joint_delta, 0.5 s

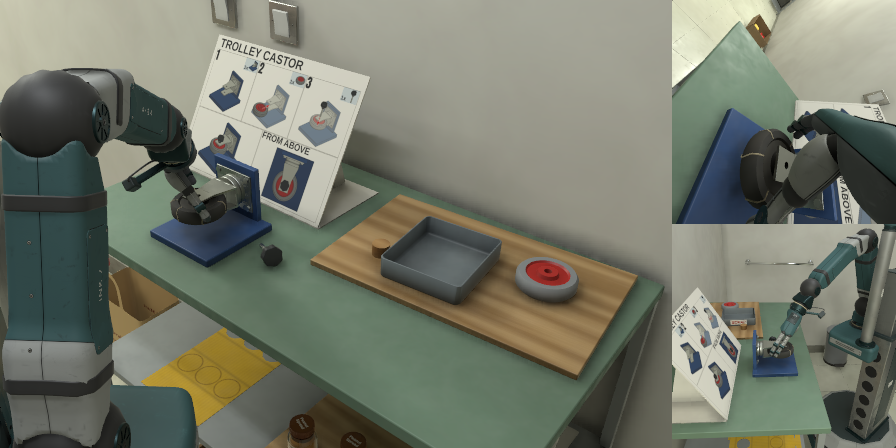R joints -90 15 106 17 -34, 65 577 944, 34 17 -93, -45 89 0, 96, tips 15 -21 118, 21 115 119, 4 115 121. Torso joints 487. Base. Camera 357 -485 1550, -3 85 -52, 100 4 1

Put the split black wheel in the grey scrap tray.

R500505505490500500t500509505i500486506m500488505 B500500500
